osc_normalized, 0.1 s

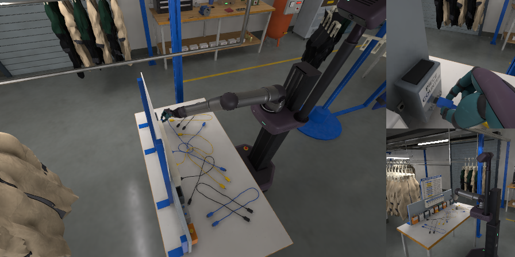R 745 -298 57, 58 -3 -81, 6 -100 8, 4, tips 16 33 124, 16 60 125, 6 45 63, -10 43 56, -22 42 51. Base. Camera 863 679 1087, -23 -61 -76, -94 34 1

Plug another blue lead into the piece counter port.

[0.002, -0.001, 0.001, 0.000, 0.000, 0.000, 1.00, -0.001, 0.010, -0.004, 0.000, -0.012, -0.003, 0.000, 0.000, 0.000, 0.000, 0.000, 0.000, 0.000, 0.000, 0.000, 0.000, 0.000, 0.000]
